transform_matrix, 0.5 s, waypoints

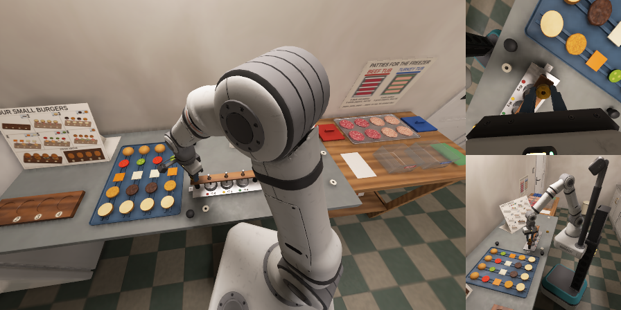R 283 416 114, 0 1 -100, 49 87 0, 28. Base. Head 15 52. Camera -3 169 684, 60 16 -78, 25 -97 0
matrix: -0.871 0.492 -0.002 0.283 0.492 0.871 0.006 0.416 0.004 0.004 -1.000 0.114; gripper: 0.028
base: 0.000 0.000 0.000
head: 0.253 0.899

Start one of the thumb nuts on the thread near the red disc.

matrix: -0.870 0.492 0.006 0.283 0.492 0.870 0.007 0.415 -0.002 0.009 -1.000 0.106; gripper: 0.018
